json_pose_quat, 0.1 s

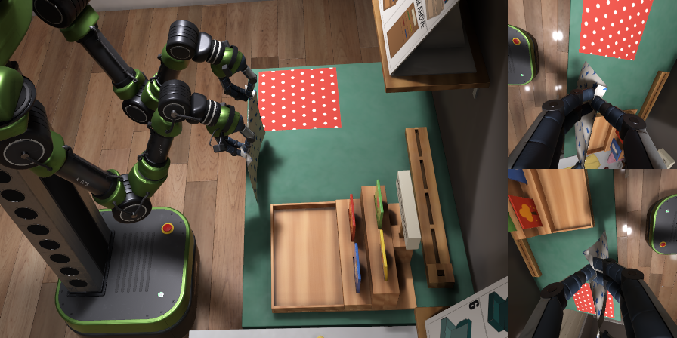R 527 -98 231, 31 5 -95, -95 7 -30, 0, tips 0 -4 147, 12 5 147, -12 5 148. L 529 89 231, 31 -5 -95, 95 6 30, 0, tips 0 6 146, 12 -5 148, -12 -5 147. Base. Camera 673 -1031 1433, -8 58 -81, 100 1 -9
{"right": {"position": [0.527, -0.098, 0.231], "rotation": [0.129, -0.677, 0.719, -0.090], "gripper": 0.000, "thumb": [0.000, -0.004, 0.147], "index": [0.012, 0.005, 0.147], "middle": [-0.012, 0.005, 0.148]}, "left": {"position": [0.529, 0.089, 0.231], "rotation": [0.129, 0.681, 0.715, 0.089], "gripper": 0.000, "thumb": [0.000, 0.006, 0.146], "index": [0.012, -0.005, 0.148], "middle": [-0.012, -0.005, 0.147]}, "base": [0.000, 0.000, 0.000]}

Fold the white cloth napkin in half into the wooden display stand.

{"right": {"position": [0.530, -0.098, 0.261], "rotation": [0.105, -0.676, 0.727, -0.057], "thumb": [0.000, 0.011, 0.139], "index": [0.012, -0.006, 0.142], "middle": [-0.012, -0.008, 0.141]}, "left": {"position": [0.532, 0.089, 0.261], "rotation": [0.107, 0.680, 0.723, 0.059], "thumb": [0.000, -0.011, 0.138], "index": [0.012, 0.008, 0.141], "middle": [-0.012, 0.007, 0.142]}}
